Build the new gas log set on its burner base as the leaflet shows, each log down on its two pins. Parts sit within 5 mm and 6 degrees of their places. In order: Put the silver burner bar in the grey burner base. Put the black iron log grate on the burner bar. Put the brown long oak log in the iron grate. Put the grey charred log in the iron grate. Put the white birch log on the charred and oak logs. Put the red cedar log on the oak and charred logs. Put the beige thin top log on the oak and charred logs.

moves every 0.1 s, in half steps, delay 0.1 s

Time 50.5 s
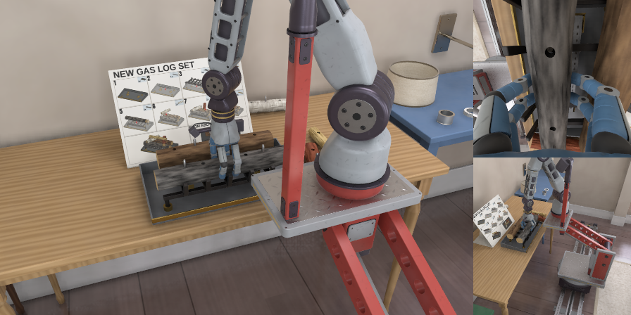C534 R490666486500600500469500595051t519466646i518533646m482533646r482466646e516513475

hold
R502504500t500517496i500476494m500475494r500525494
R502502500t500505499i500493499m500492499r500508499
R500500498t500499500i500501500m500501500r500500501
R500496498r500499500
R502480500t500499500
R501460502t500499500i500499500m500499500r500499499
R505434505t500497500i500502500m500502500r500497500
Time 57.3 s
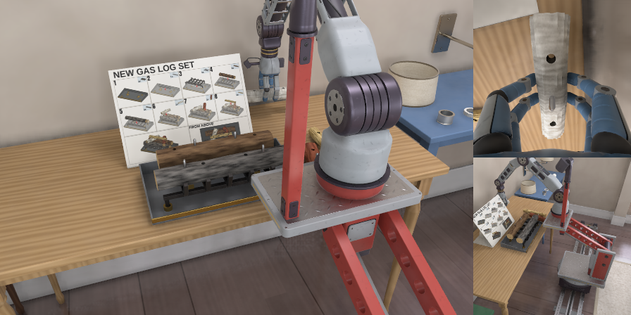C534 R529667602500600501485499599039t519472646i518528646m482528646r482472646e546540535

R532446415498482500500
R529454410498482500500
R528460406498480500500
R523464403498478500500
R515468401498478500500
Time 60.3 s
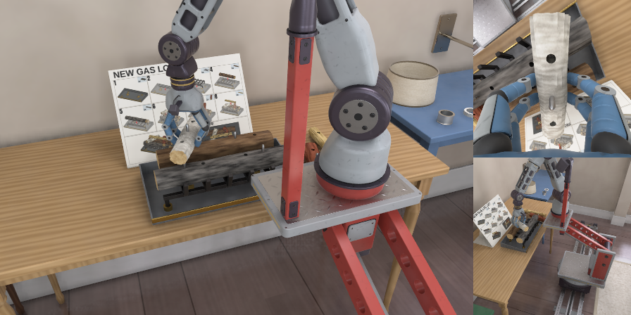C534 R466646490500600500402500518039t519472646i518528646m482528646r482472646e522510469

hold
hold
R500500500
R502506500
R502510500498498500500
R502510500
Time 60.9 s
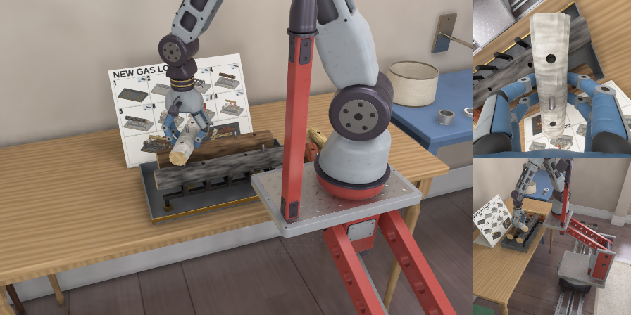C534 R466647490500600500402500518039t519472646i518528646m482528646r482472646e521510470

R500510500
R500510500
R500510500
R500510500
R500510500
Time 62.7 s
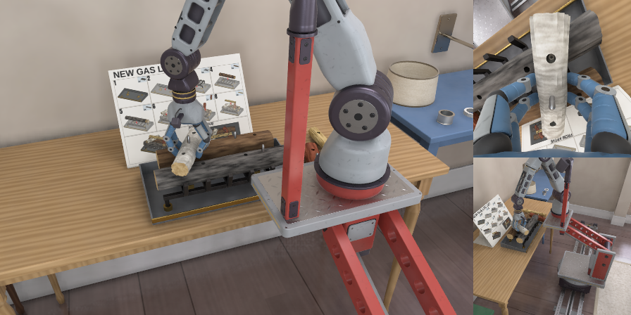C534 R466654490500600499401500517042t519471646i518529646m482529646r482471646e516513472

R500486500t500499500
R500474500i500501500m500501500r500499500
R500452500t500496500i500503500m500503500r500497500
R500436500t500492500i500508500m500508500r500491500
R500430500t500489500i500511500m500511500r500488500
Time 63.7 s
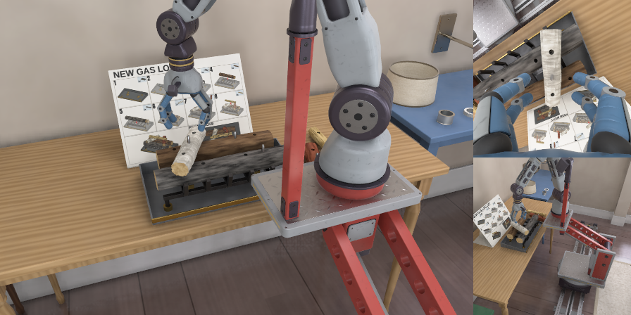C534 R467633490499600499401500517067t519458647i518542646m482542647r482458646e531505466

hold
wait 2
B500495500
B499485500
B499472499
B500461499
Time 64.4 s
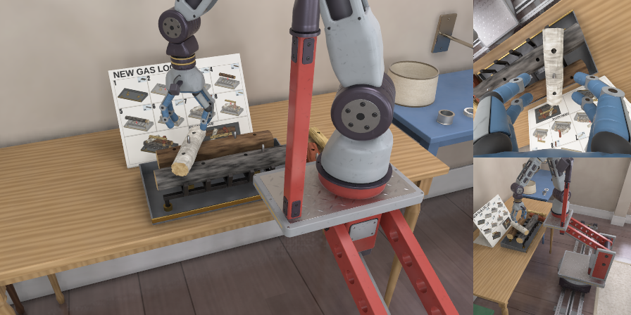C534 R469633490500600499401500517068t519458647i518543647m482542647r482458646e534505467

B500452499
B500445500
B500440499
B500436499
B500434499
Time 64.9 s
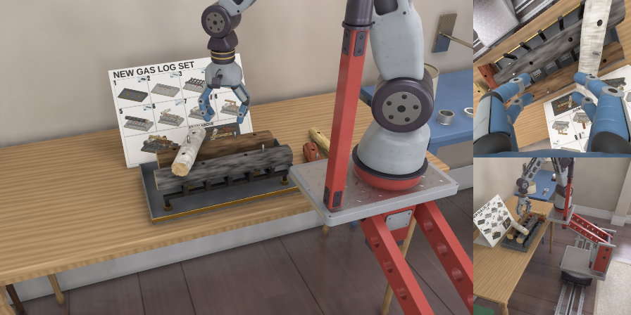C534 R495633499500600499402500517068t519458647i518543647m482542647r482458646e559505475

B499435499
B500437499
B501442499
B500448499
B499456499
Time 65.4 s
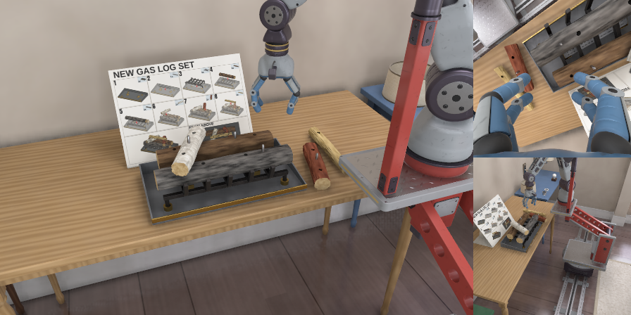C534 R528633511500600499402500518068t519458647i518543647m482542647r482458646e592505486

B500465500
B501476500
B500488500
hold
hold
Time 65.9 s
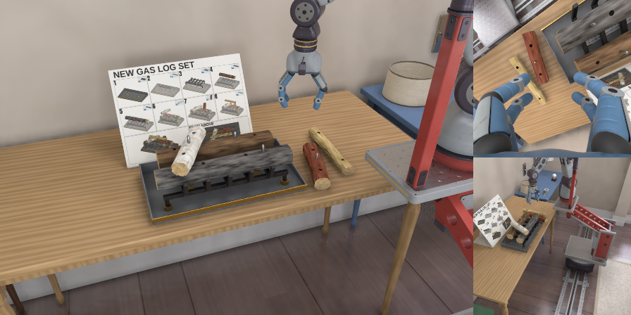C534 R544632516499600499402500518068t519458647i518543647m482542647r482458646e609505492

hold
hold
hold
R509490496500496500500
R518484492500492500500
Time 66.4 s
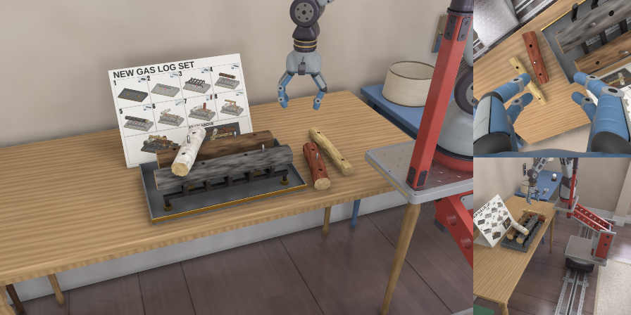C534 R544632516500600499402500518068t519458647i518543647m482542647r482458646e608505491

R535496484500484500500
R547518479500478500500
R549548479502478500500
R539576483502482500500
R528590489500488498500
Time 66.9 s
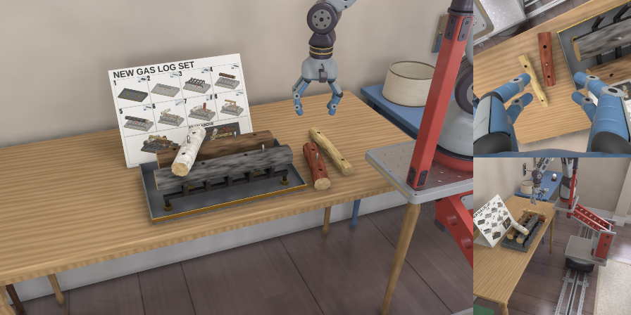C534 R554638511499600500400499501068t519458647i518543647m482542647r482458646e613503489

R518592492500494498500
R509590496500496500500
R505584497
R504566499
R502546500
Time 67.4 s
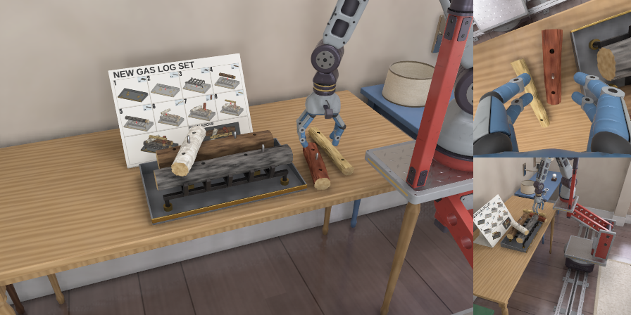C534 R558662510500600500400500496068t519458647i518543647m482542647r482458646e595512496

R500524500
R498510500
hold
hold
hold
R500510500500498500500t500504500i500497500m500497500r500504501
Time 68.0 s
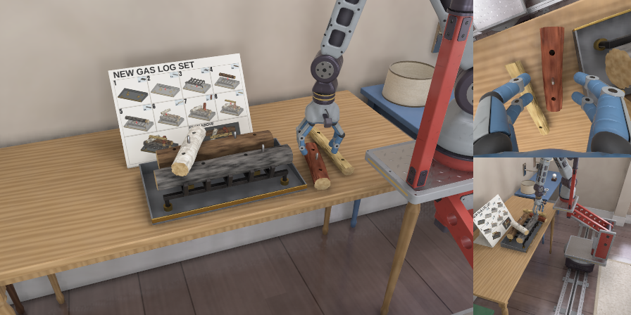C534 R558667510500600500400500496068t519458647i518543647m482542647r482458646e589516498

R500524500t500503499i500496499m500495499r500505500
R498542501t500512498i500483497m500483497r500517498
R498552501t500501500i500498500m500498500r500502500
R498554500i500501501
R500548500
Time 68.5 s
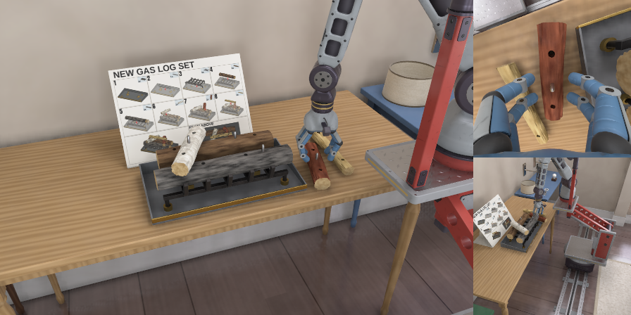C534 R558675510500600500400500495049t519467646i518532645m482531645r482469646e581521501

R500534500
R500518500i500501500
R500506500r500499500
hold
hold
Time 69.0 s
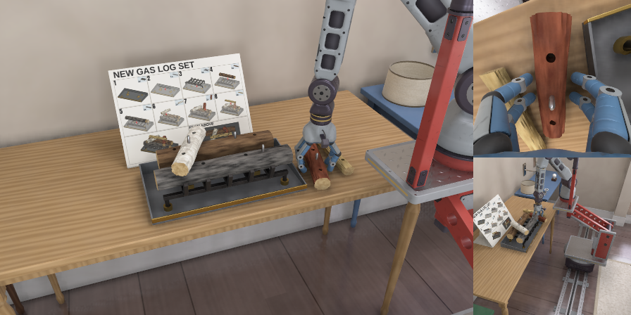C534 R557683510500600500400500495060t519462647i518538647m482537647r482463647e575528503

hold
Rt500504500i500496500m500496500r500504500
Rt500507500i500493500m500493500r500507500
Rt500510500i500490500m500490500r500510500
Rt500511500i500488500m500489500r500512500
Rt500504499i500494499m500494499r500506499
Rt500511496i500483495m500483495r500516495
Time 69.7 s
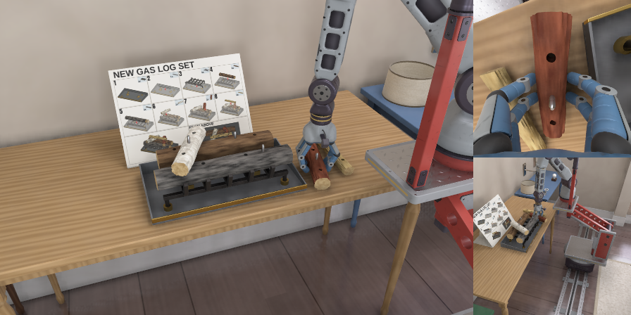C534 R558683510500600500400500495043t519471647i518530647m482530647r482470647e575528503

Rt500521493i500470489m500470489r500529489
Rt500526490i500465485m500464485r500535485
R500490500
R500474500
R498452500t500524491
R494428499500498500500
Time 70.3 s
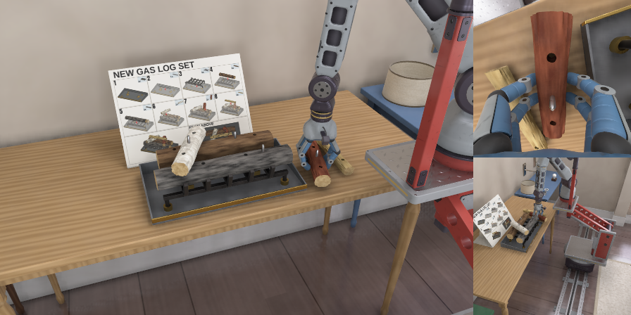C534 R558679510500600500400500495039t519473646i518528646m482528646r482472646e577526502

R484410498500494500500
R474404497500488500500
R460408496500482500500
R444414494500478500500
R430426490500472500500
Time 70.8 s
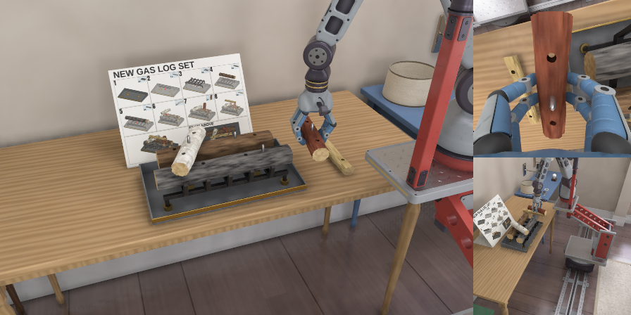C534 R550655509499600500401500485039t519473646i518528646m482528646r482472646e594512495

R422442490500466500500
R416460491498464500500
R414472490498464500500
R416482489500464500500
R416488489502464500500
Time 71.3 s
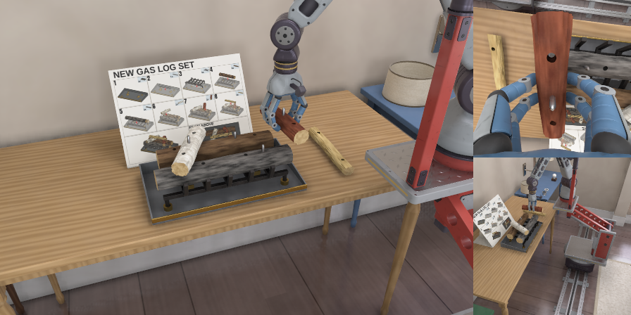C534 R529643506500600500411500454039t519473646i518528646m482528646r482472646e593512491

R418496489500466500500
R420502490500468502500
R434512493500472502500
R456520495500480500500
R476518498500490502500
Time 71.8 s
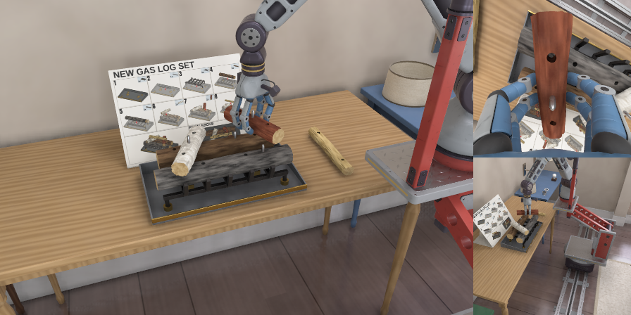C534 R509644504500600500428500430039t519473646i518528646m482528646r482472646e581520490

R490510499
hold
hold
hold
hold
R500502500
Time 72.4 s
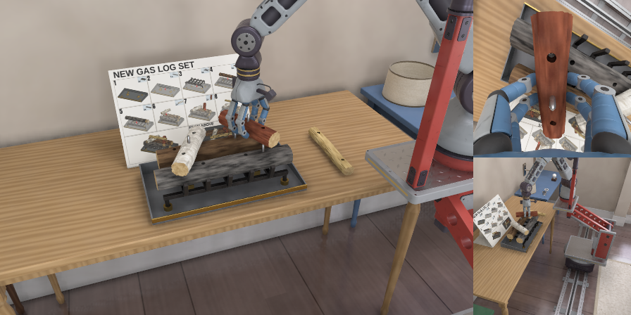C534 R507646503499600500430500428039t519473646i518528646m482528646r482472646e578522490

R502506500500498498500
R502510500
R502510499
R500510498
R500510500
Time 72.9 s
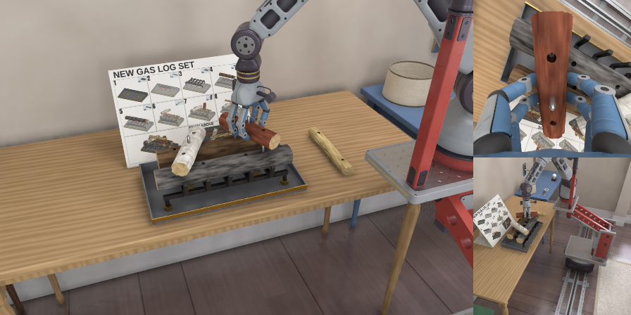C534 R507648503500600500431500428039t519473646i518528646m482528646r482472646e577523490

R500510502
R500510500
R500510500
R500510500
R500510500
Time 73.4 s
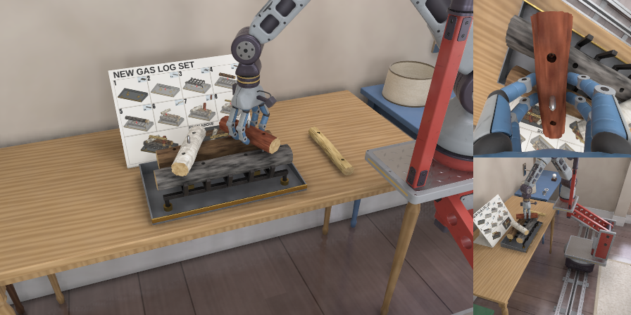C534 R507651503500600500431500428039t519473646i518528646m482528646r482472646e575524491

R500510500
R500510500
R500508500
R500508500
hold
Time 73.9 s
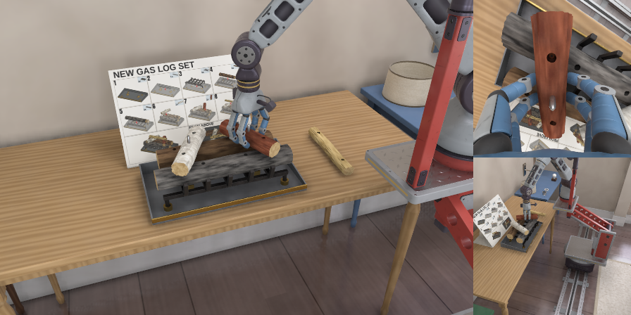C534 R507654503500600500431500428039t519473646i518528646m482528646r482472646e573526491

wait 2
Rt500516495i500476492m500476492r500523493
R500500500t500504499i500494499m500494499r500506499
R500498500t500499500i500501500m500500501r500499500
R500494500m500501500
R500480500t500499500
R502462500i500500499m500500499r500500499
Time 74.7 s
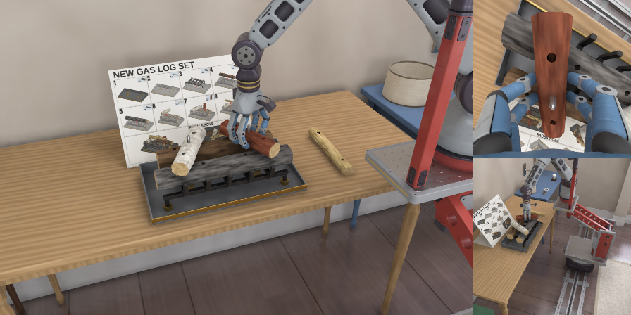C534 R507653503500600500431500428044t519470646i518530647m482530647r482470646e574526491

R510438502500502500500t500497500i500503500m500503500r500497500
R521424507500504500500t500492500i500507500m500507500r500492500
R543424517500510500500i500508500m500508500
R565436527500516500500
R582452534500520498500
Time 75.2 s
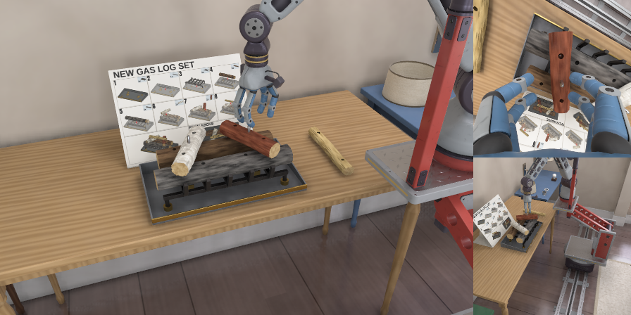C534 R514636506500600500427500432057t519463646i518537646m482536646r482464646e585517490

R591468538500522498500i500501500m500501500
R595484539500522500500
R595494539500522500500
R595506539500522498500
R595516539500522498500
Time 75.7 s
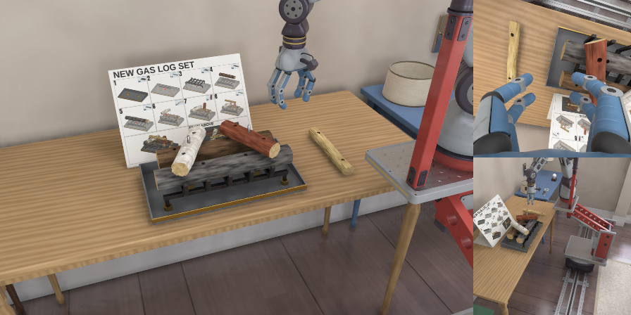C534 R539630516499600500415499448060t519462646i518538646m482538646r482462646e605506492

R593528538500522498500
R590538536500520500500
R580552533500518500500
R573566529500516498500
R560580524500514498500
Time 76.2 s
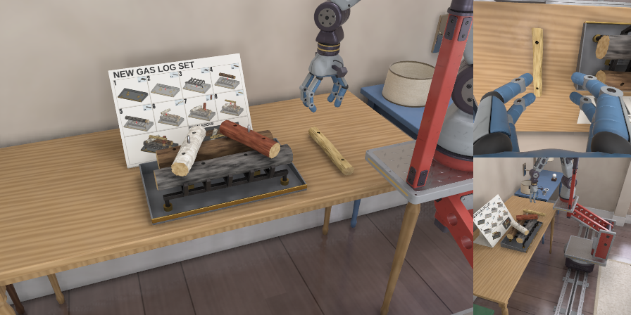C534 R563641526499600500406499465060t519462646i518538646m482538646r482462646e614504495

R547588518502512500500
R531592514502508500500
R521588507
R512572503500502498500
R506552501
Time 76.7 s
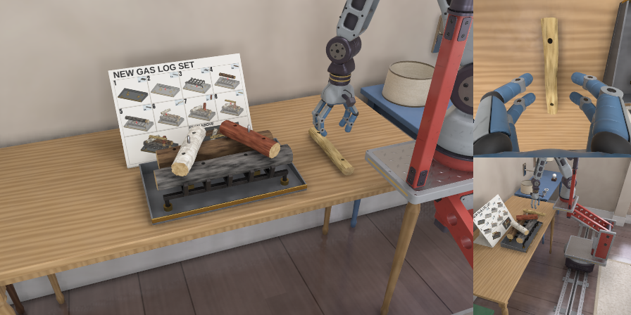C534 R573665530500600500404500472060t519462646i518538646m482538646r482462646e601512509

R502528500
R500510500
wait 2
R500500500
hold
R500502500t499502500i500498500m500498500r500501500
R500510500t499505500i500495500m500495500r500505500
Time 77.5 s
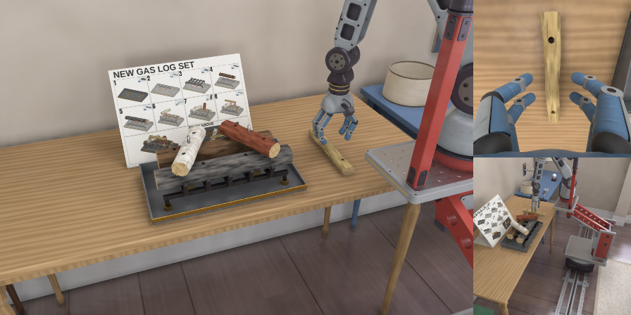C534 R573670530500600500404500473060t519462646i518538646m482538646r482462646e595517514

R500520500
R500534500t500504500i500495500m500495500
R500544502500500502500t500506499i500491499m500491499r500508499
R500546500t500501500i500499500m500499500r500501500
R500542500t500504499i500494499m500494499r500506499
